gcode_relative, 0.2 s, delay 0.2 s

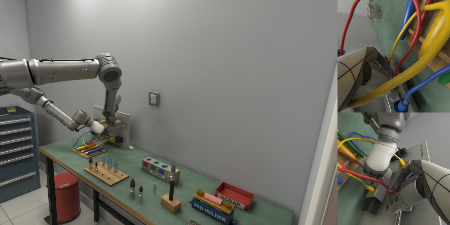R 733 -42 167, 40 -5 -91, 11 99 0, 1, tips 18 39 121, 20 62 123, 7 49 68, -11 47 60. L 734 38 58, 72 7 -69, -4 100 7, 2, tips 18 -38 122, 19 -62 122, 7 -49 67, -11 -47 60. Base. Camera -89 -1095 567, 79 58 -22, 60 -80 6

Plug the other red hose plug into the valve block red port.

T1 G91 G1 X0.0 Y0.0 Z0.0 A0.0 B0.0 C0.0 S0.0
T2 G91 G1 X2.2 Y-0.6 Z0.3 A-0.5 B-0.3 C0.0 S0.0
